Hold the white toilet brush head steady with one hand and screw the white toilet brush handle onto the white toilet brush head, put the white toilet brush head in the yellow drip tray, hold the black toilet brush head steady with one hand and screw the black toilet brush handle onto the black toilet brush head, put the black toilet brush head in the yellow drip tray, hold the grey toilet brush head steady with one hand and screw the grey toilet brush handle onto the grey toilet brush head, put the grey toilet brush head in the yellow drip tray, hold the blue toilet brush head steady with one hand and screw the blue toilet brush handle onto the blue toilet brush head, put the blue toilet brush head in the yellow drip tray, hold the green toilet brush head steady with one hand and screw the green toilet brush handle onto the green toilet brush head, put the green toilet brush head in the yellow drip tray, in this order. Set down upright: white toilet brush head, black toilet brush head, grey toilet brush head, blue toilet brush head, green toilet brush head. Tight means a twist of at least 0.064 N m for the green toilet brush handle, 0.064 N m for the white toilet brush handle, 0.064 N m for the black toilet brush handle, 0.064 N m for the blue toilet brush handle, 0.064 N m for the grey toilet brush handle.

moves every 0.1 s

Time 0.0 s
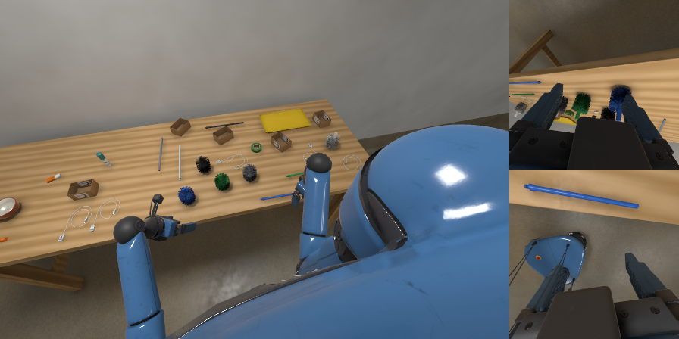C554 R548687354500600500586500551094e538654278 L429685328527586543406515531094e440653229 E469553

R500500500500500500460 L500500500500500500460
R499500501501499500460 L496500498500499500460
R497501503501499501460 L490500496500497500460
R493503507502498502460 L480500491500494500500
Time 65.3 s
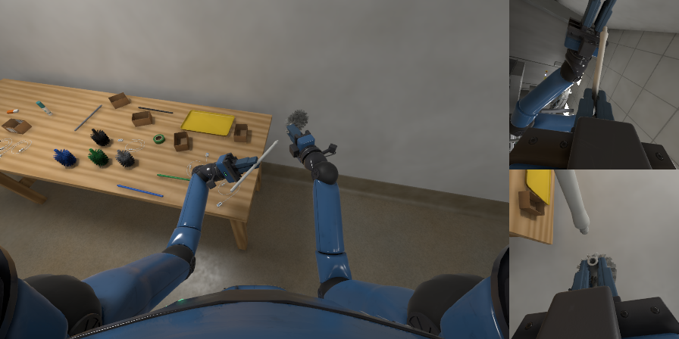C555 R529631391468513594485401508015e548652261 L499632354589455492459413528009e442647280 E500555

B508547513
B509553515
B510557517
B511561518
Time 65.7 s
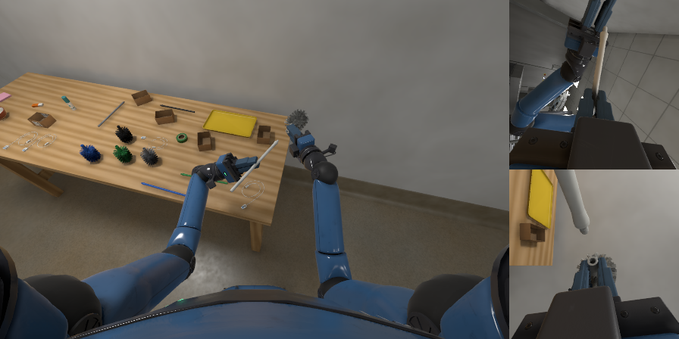C555 R530631391469513594484402508015e551652261 L500632354589455492458414528009e445647279 E500555

B511563519
B510563519
B510562518
B510560517
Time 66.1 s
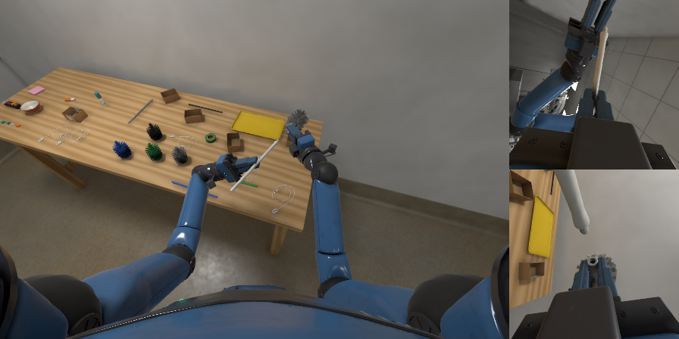C555 R530631391469513594484402508015e551652261 L500632354589455492458414528009e445647279 E500555

B509555516
B508548515
B507541513
B506533510
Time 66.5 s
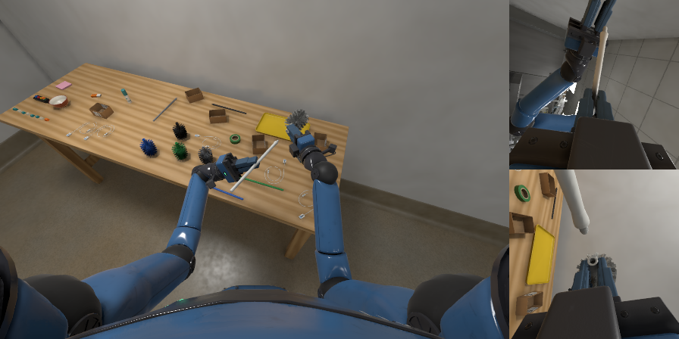C555 R530631391469513594484402508015e552652261 L500632354589454492458414528009e446647279 E500555

B504523506
B503513504
hold
B502501501
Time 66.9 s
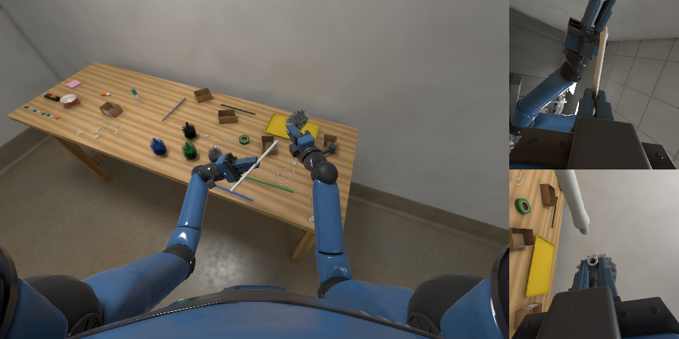C555 R530631391469513594484402508015e552652261 L500632354589454492458414528009e446647279 E500555

B505502501
B508504502
B511506504
B513508505
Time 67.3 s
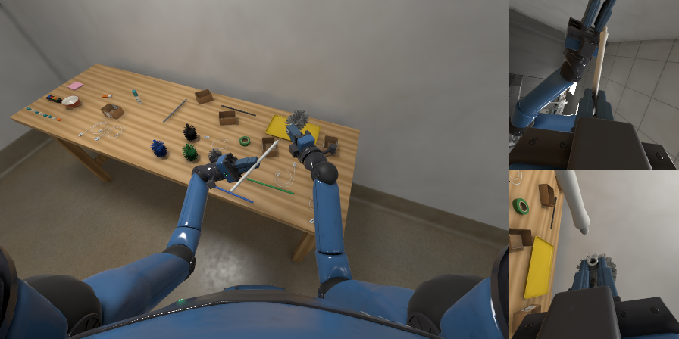C555 R529631391468513594485402508015e550652262 L500632354589455492459413528009e444647280 E500555

B516510505
B519511506
B521512508
B523513508
